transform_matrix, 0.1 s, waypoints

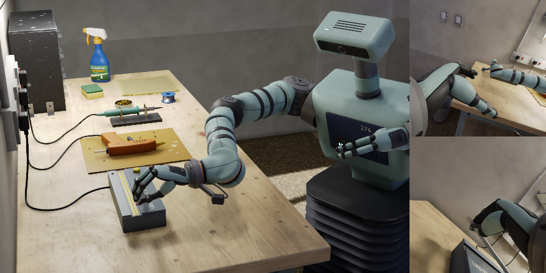R 827 -113 974, 67 -36 -64, 57 -31 77, 0, tips 13 34 103, 16 44 104, 4 43 105. L 456 165 1064, 10 -88 -46, -99 -7 -9, 81, tips 13 10 103, 18 -89 104, 3 -89 105. Camera 1464 753 1551, -64 -67 -38, -72 70 -1
right matrix: 0.474 0.566 0.675 0.827 0.880 -0.306 -0.363 -0.113 0.001 0.766 -0.643 0.974; gripper: 0.000; thumb: 0.013 0.034 0.103; index: 0.016 0.044 0.104; middle: 0.004 0.043 0.105
left matrix: -0.053 -0.993 0.103 0.456 -0.462 -0.067 -0.884 0.165 0.885 -0.094 -0.456 1.064; gripper: 0.081; thumb: 0.013 0.010 0.103; index: 0.018 -0.089 0.104; middle: 0.003 -0.089 0.105

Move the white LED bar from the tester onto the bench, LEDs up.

right matrix: 0.474 0.566 0.675 0.812 0.881 -0.305 -0.362 -0.106 0.001 0.766 -0.643 0.977; gripper: 0.001; thumb: 0.015 0.056 0.093; index: 0.017 0.029 0.096; middle: 0.004 0.035 0.101
left matrix: -0.054 -0.993 0.103 0.455 -0.463 -0.067 -0.884 0.165 0.885 -0.096 -0.456 1.064
